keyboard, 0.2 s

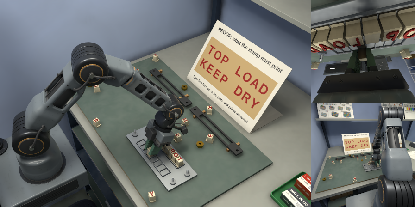R -18 1013 833, -36 91 -22, 54 1 -84, 19. Base. Camera 1070, 0 69 73, 100 0 0

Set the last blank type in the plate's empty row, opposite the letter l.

> f5 x19
